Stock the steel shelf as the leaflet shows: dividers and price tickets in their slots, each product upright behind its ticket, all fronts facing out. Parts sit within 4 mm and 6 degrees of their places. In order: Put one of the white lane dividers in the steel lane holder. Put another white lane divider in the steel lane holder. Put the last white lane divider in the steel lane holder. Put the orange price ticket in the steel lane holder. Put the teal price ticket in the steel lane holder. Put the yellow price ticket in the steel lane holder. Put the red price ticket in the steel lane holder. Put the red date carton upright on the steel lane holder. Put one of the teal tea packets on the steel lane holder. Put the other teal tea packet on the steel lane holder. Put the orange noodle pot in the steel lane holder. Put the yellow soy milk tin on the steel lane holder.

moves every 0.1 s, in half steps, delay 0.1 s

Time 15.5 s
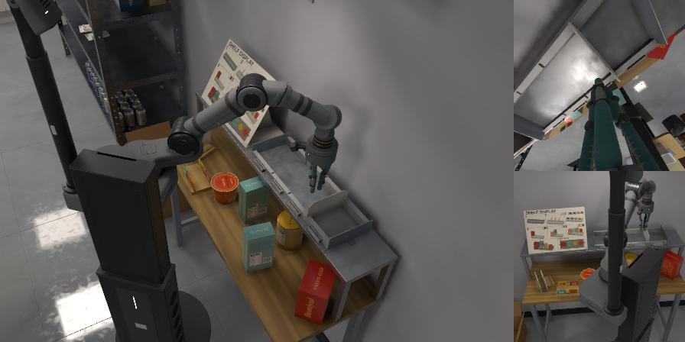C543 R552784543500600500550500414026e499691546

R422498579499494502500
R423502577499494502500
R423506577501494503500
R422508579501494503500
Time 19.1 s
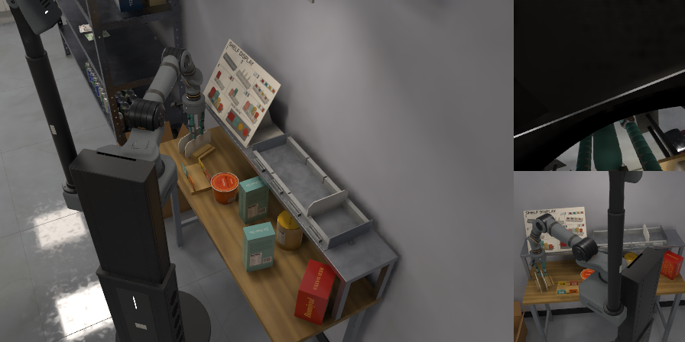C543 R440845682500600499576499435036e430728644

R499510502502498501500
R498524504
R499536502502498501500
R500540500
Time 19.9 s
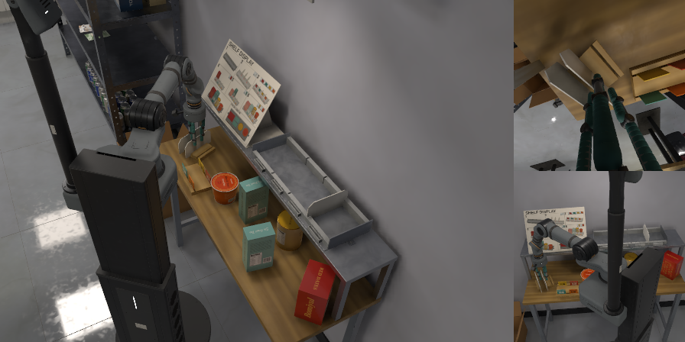C543 R440856683499600500577501436036e431737646

hold
R500500500500500500464
hold
hold
hold
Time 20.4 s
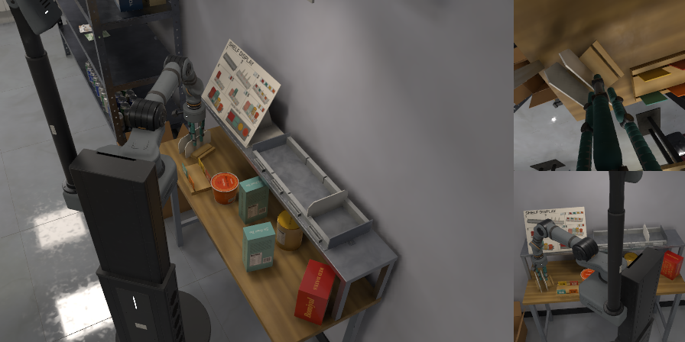C543 R440856683499600501577501436023e431737646

hold
hold
hold
hold
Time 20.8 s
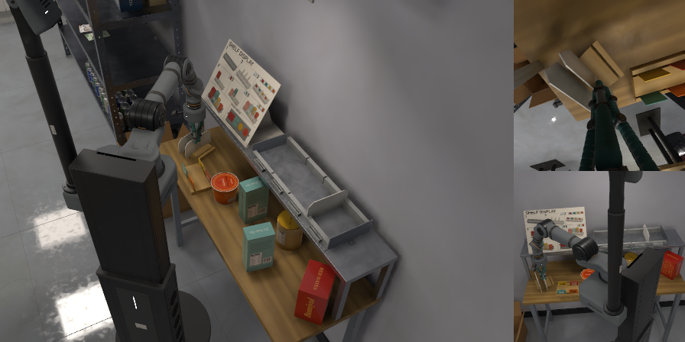C543 R440856683499600501577501436008e431737646

hold
hold
R500480500
R502460496
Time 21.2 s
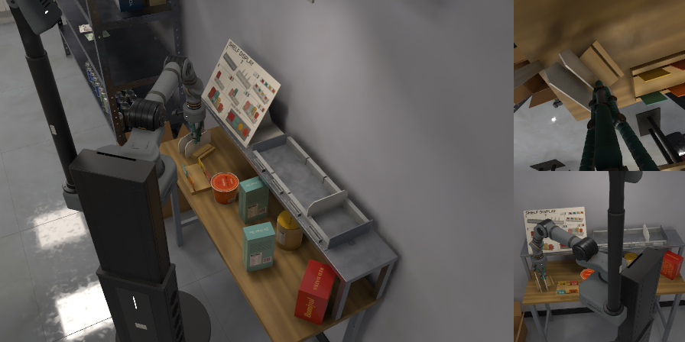C543 R440856683499600501577501436007e431736645

R504448478
R506444454
R510436434500504500500
R514432421
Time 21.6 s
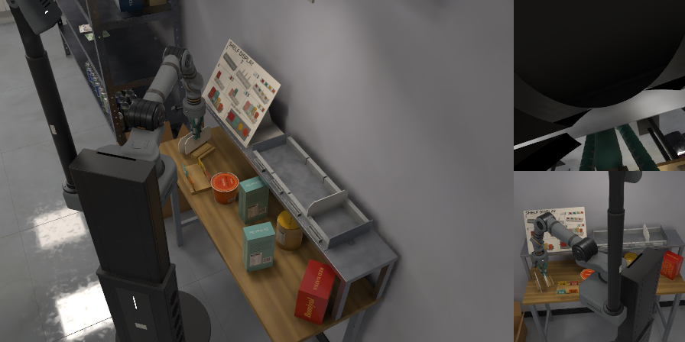C543 R441844676499600502577502436007e432720641

R515432415496504500500
R518432414496506500500
R520432414496506500500
R521432415497506501500
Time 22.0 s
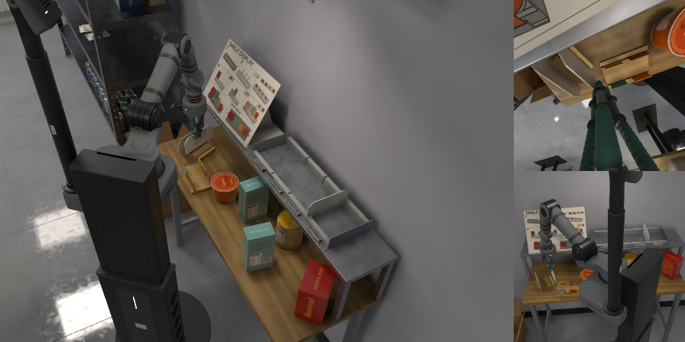C543 R444829658500600502574502433007e435701630

R523432416497506501500
R527432418496506500500
R530432421496506500500
R533432423497506501500
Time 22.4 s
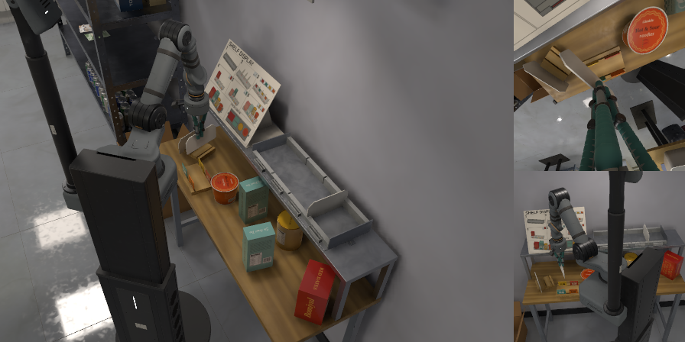C543 R450814640500600502571501430007e437686613

R537430425497506501500
R542428427497508501500
R551428433497508501500
R558430436496508500500
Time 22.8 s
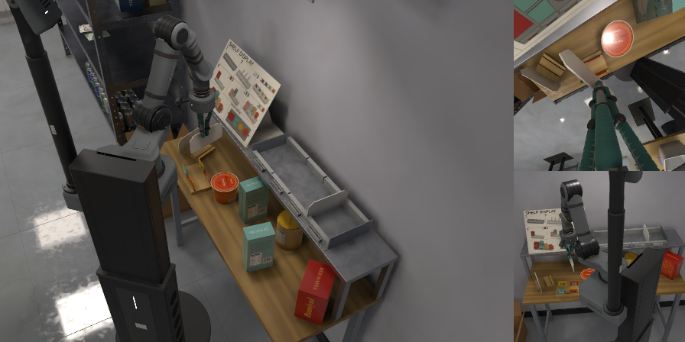C543 R459796622500600502567502426007e437675594

R565434440496508500500
R573438446497508501500
R582444447497508501500
R588452448498508499500
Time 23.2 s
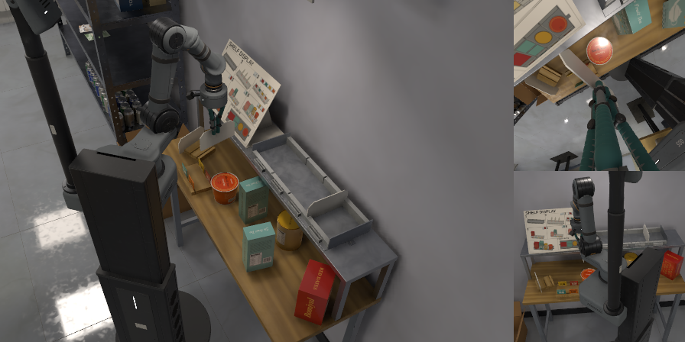C543 R474782609499600501563501422007e439672581

R593460451498508499500
R596468450498506499500
R597478448498506499500
R596486445498508499500
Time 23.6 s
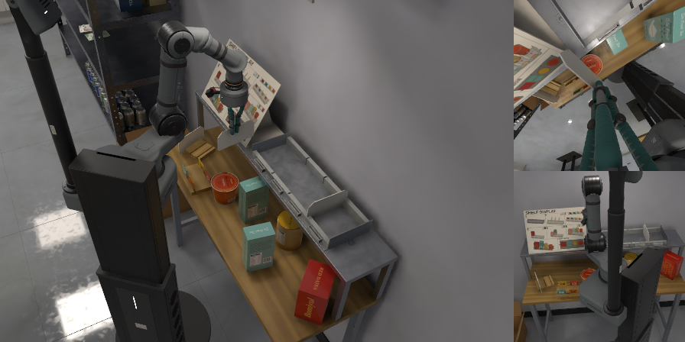C543 R494775598499600500559501419007e449672576

R597492443500508500500
R595496442501506498500
R593502442499506497500
R591504441499506497500
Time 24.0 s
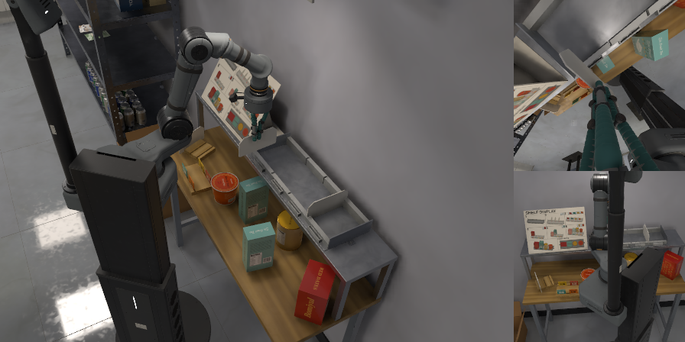C543 R515774585499600500554501416007e465675571

R591508441501506498500
R592510439501504498500
R590514438499504497500
R589516440499506497500
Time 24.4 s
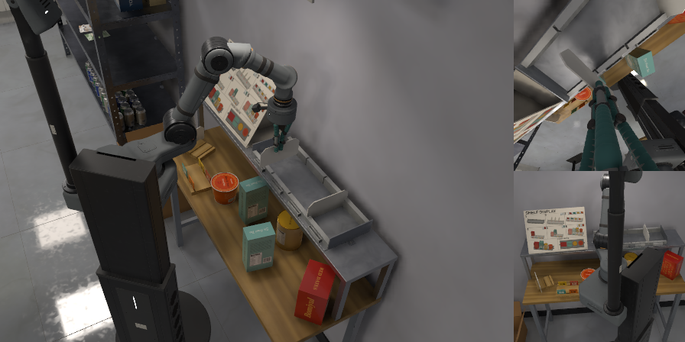C543 R533776573498600500551501414007e482681564

R586520443
R581522445502504496500
R565522455
R542520471
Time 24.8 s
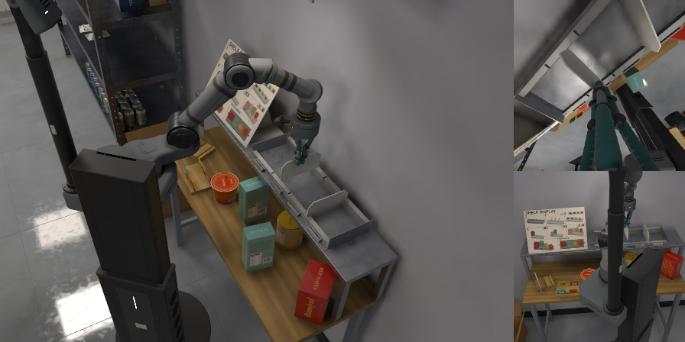C543 R551781561499600500548501412007e497690557

R519512487499500497500
hold
hold
hold
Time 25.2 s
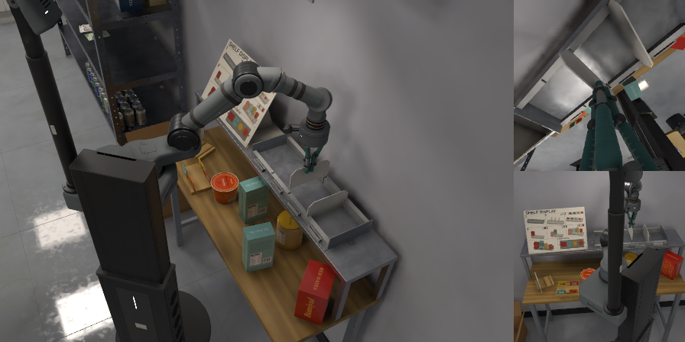C543 R555783558500600500548500412007e499692556

R498506499
R496514498502502501500
R497516501
R499514502
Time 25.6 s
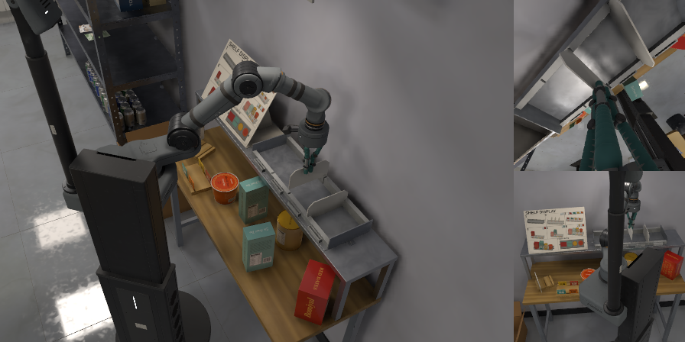C543 R554785558500600501548501412007e499692556

R499512502
R500514500
R502518501
R504520502
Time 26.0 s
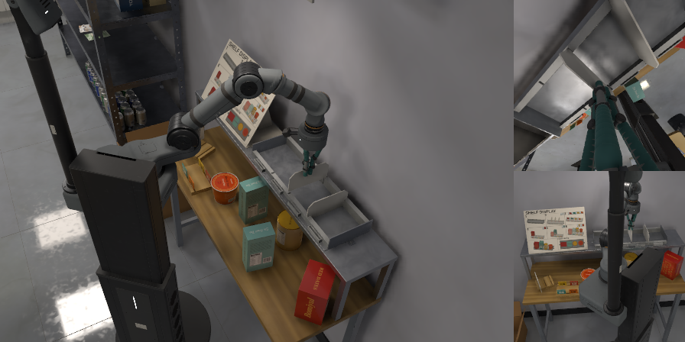C543 R554788558500600501547501412007e500693556

R504524502
R500528500
R499524502
R499518502
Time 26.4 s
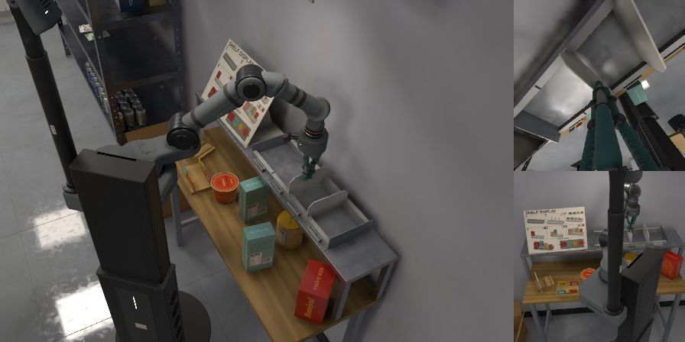C543 R555793558499600501548501412007e502695556

hold
R498502499
hold
hold
R500504500500500500511
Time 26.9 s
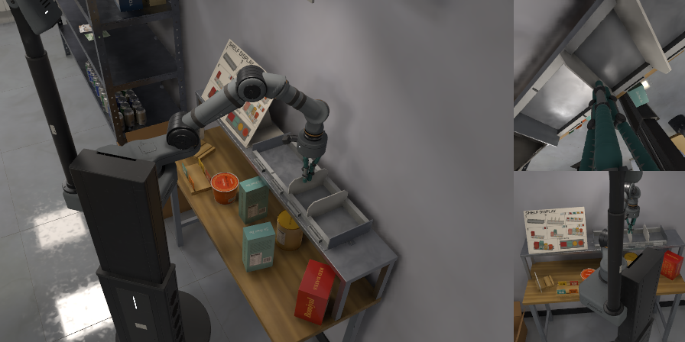C543 R555795558500600500548501412007e502696556

hold
hold
R500500500
hold
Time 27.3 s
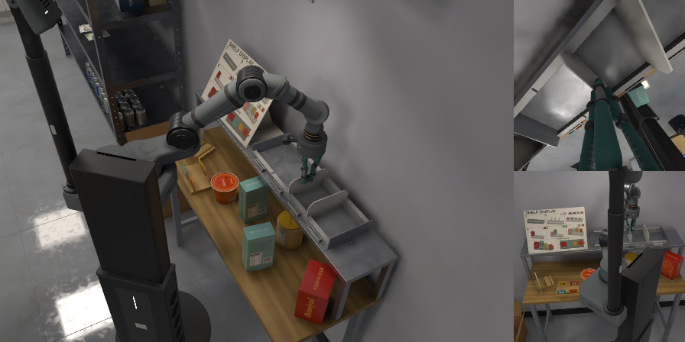C543 R555795558500600500548501412018e502696557

hold
hold
hold
R500480500
R500460500
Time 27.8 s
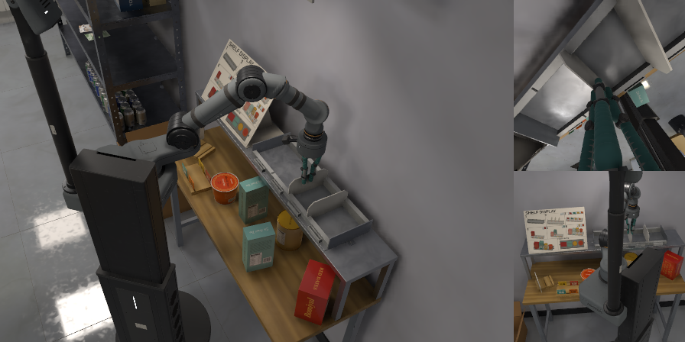C543 R554795558499600500548501412018e502695556

R493454506
R483458514500498500500
R460472534500496500500
R437484555500494500518
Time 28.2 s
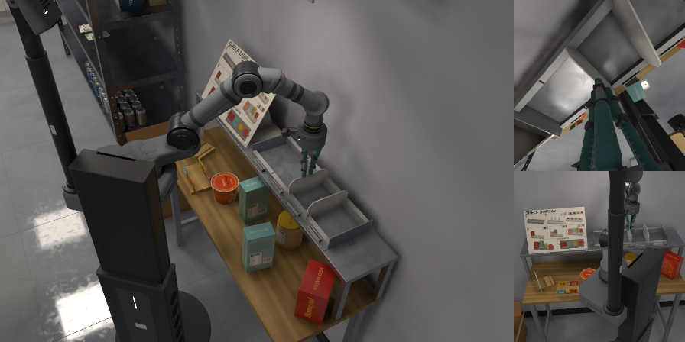C543 R552785560500600501548500413018e496689558

R423492566499494502500
R419496571499494502500
R417500570499494502500
R417502570499492502500
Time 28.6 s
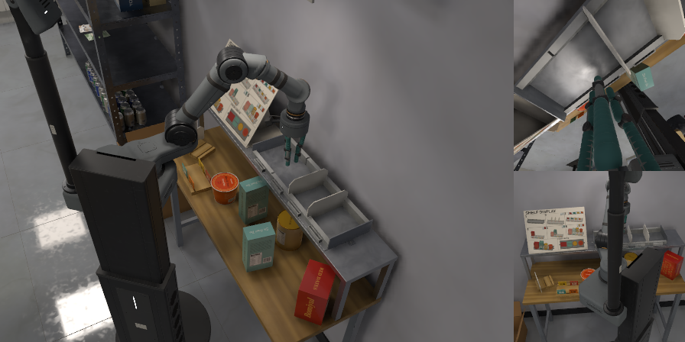C543 R533784577500600500553500415036e482682568

R419504571499490502500
R418506572499490502500
R417510570500490500500
R417514570502490501500
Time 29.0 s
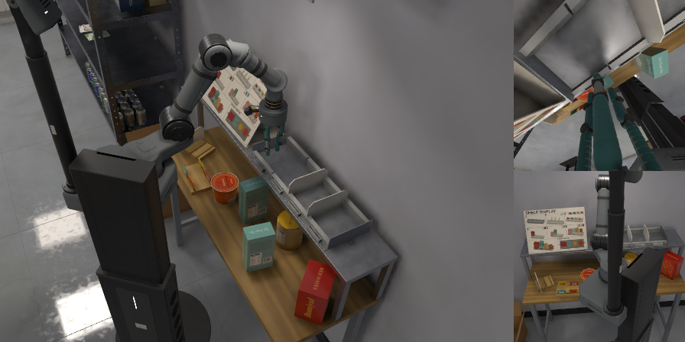C543 R517785591500600500558500419036e469678577

R420516569501490503500
R420520569499490502500
R422526570499490502500
R422530570500490500500
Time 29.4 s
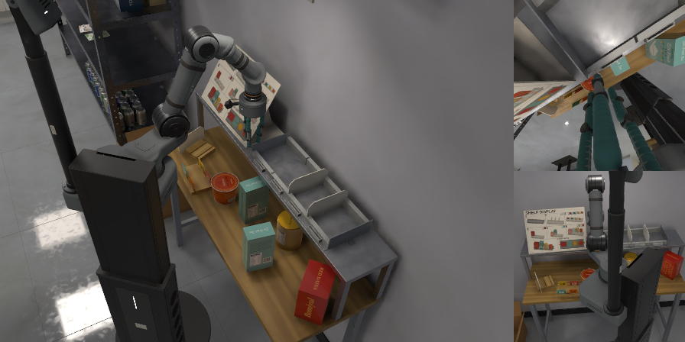C543 R499789606500600500564500424036e459678586

R424536569502490501500
R426542569502490501500
R431546569500490500500
R432548570500490500500
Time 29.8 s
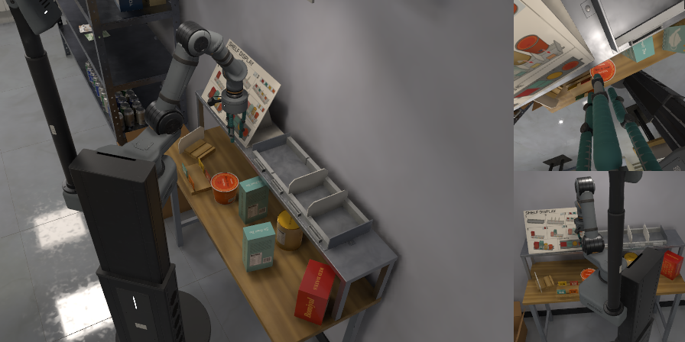C543 R483798621500600500570500429036e453681598

R436548572502490501500
R440550574502492501500
R443550575502494501500
R444550578502494501500
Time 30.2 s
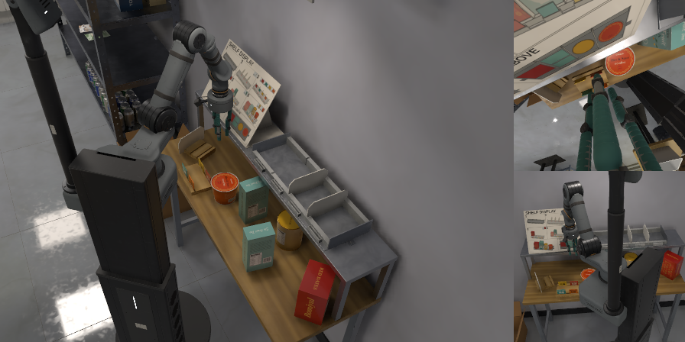C543 R469809637500600499574500433036e449688613

R443550580503494499500
R445550580503496499500
R447548581
R450546580
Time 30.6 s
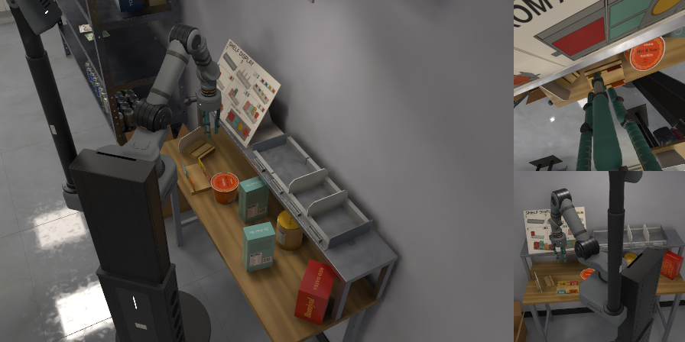C543 R457820654500600499577499436036e442699628

R450546580
R449548582
R448548584
R451548583
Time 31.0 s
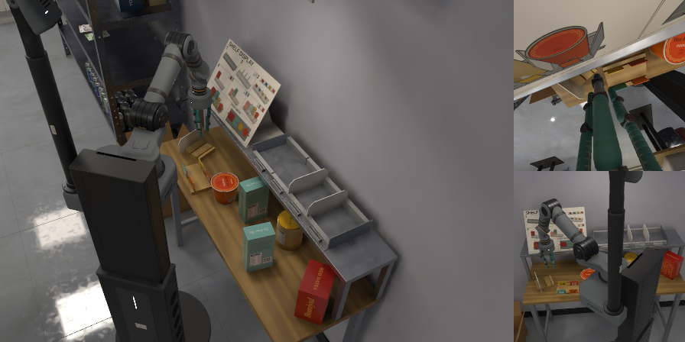C543 R446831672500600499577499436036e433714639

R453548582
R456548577
R466540559
R480530539
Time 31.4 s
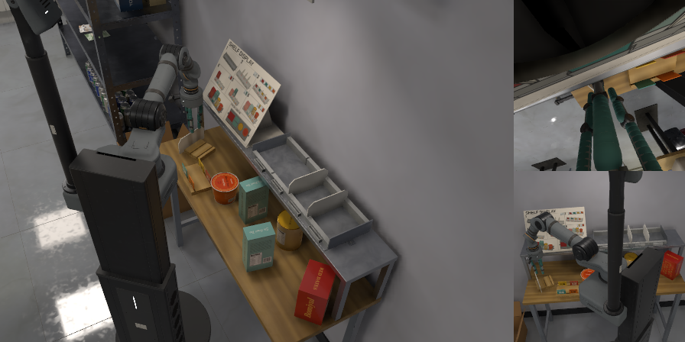C543 R434842690500600499577499436036e426732646

R493514519
R501504507
hold
hold
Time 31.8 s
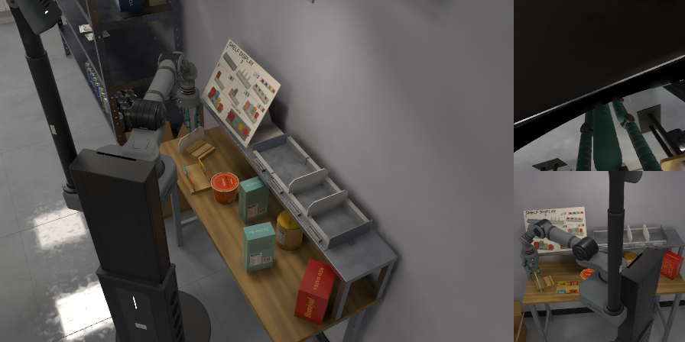C543 R433844693500600500577500436036e426735646

hold
hold
R500514500500498500500
R501530498
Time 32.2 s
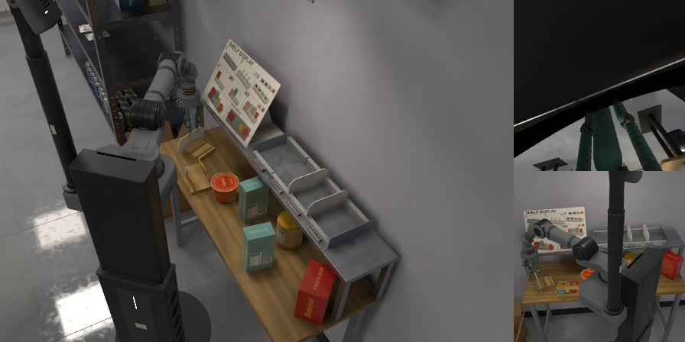C543 R434846692500600500577500436036e426736647

R500542500
R500548500502500501500
R500546500
R500536500
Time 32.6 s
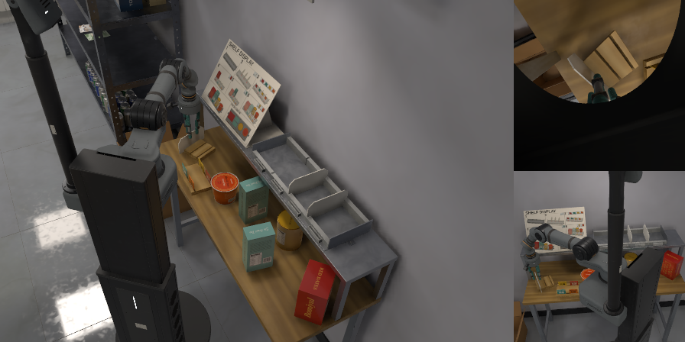C543 R434855692500600500577500436036e426745647

R500520500
R500508500
hold
R500500500500500500464
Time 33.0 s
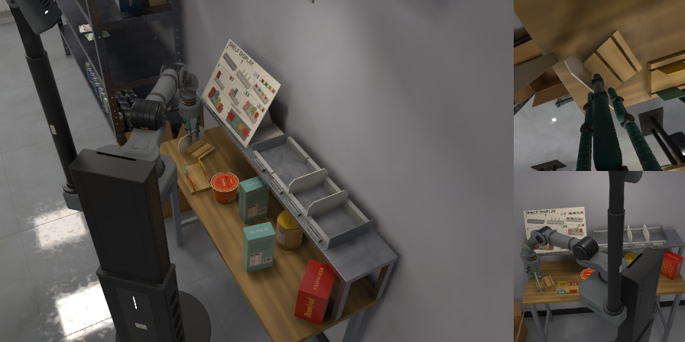C543 R434858692500600501577501437036e427747647

hold
hold
hold
hold
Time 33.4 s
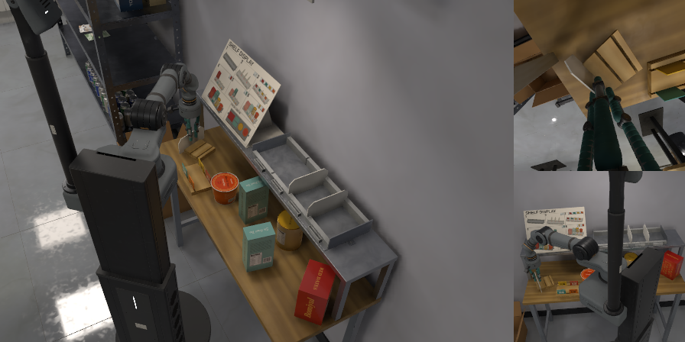C543 R434858692500600501577501437012e426747647

hold
hold
hold
hold
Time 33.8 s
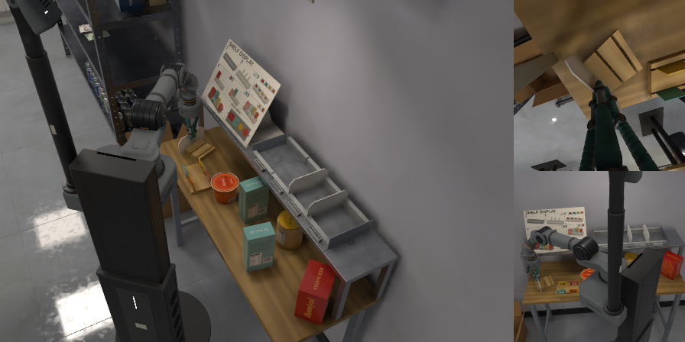C543 R434858693500600501577501436007e426747647

hold
hold
hold
R500482500
R502462496
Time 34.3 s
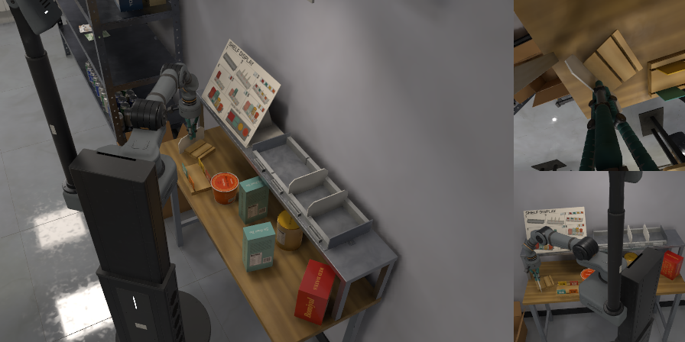C543 R434855693500600501577501437007e427746647

R507448481
R512444459
R519438440
R524434425
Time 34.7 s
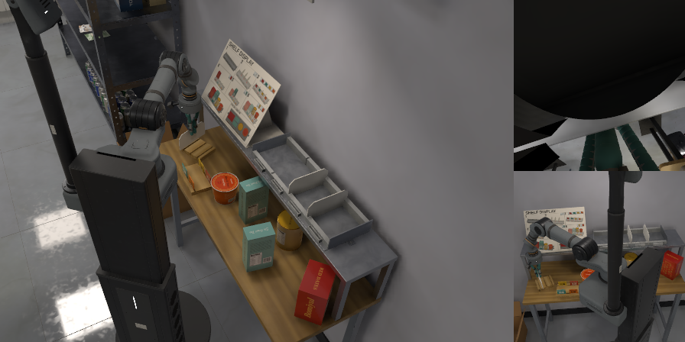C543 R436844685500600502577501437007e428727645

R525434417
R527436418
R530436417
R531436418
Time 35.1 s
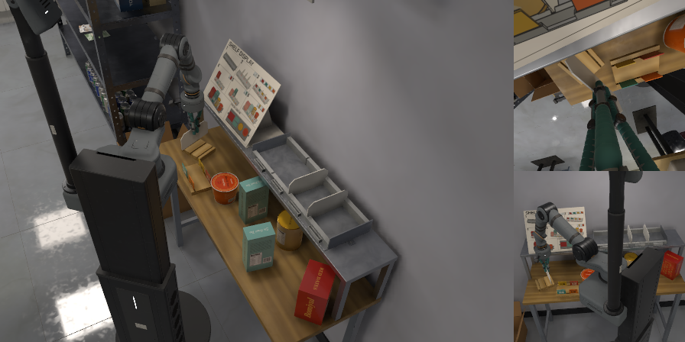C543 R443828664500600502577501437007e433707635

R531436418
R532436420
R534436421e513440433
R536436422e510444430
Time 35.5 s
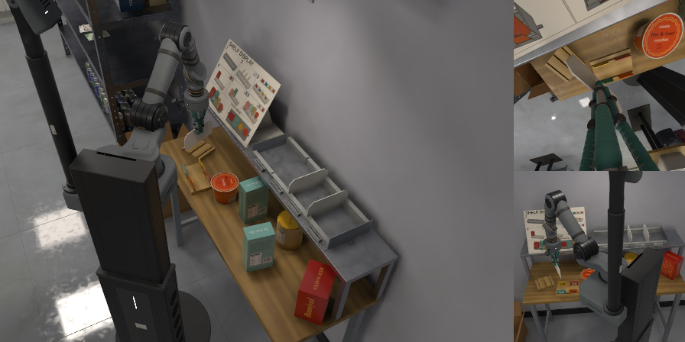C543 R449816649500600502577502437007e437691621

R537436425
R542436427
R549434428497504501500
R552434431497510501500
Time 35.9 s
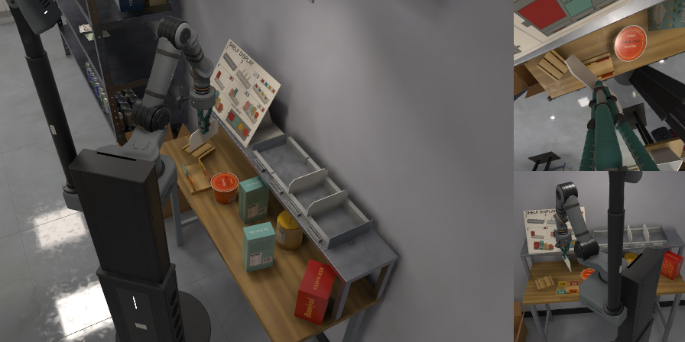C543 R458801633500600502577501436007e438680604

R557434434497516501500
R560436437496520500500
R569440441496524500500
R577446447497526501500
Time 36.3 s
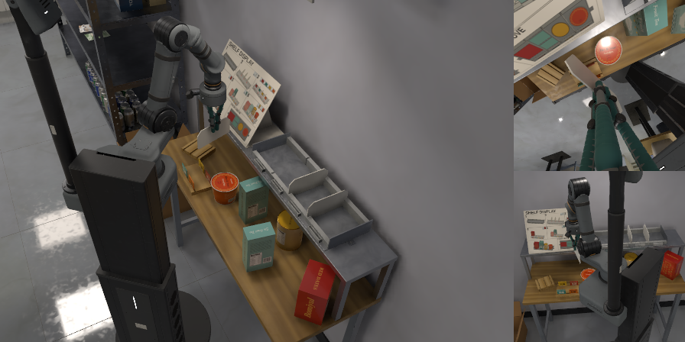C543 R470787619500600501567501425007e439674588

R584452451498526499500
R591460451498524499500
R595470456498520499500
R599480457500518500500
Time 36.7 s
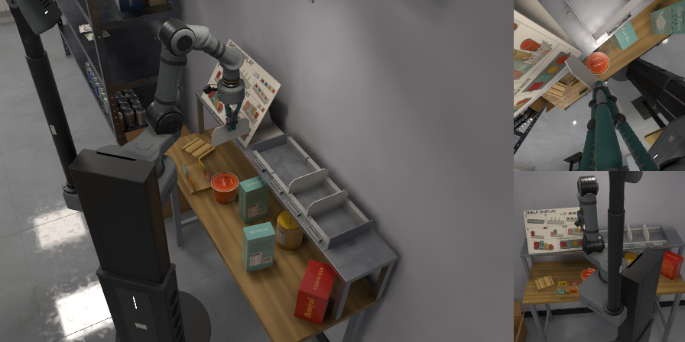C543 R489778608500600500553500415007e447673582

R601488458
R601494458498504499500
R600500460
R599504462501500498500
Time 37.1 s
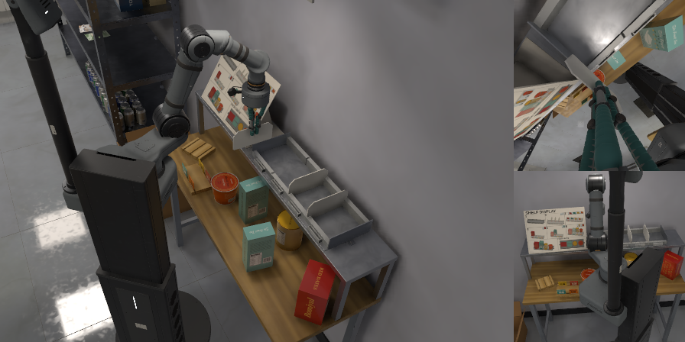C543 R511777599499600499548500412007e464677579

R599508462
R597512461
R597518461
R591522465
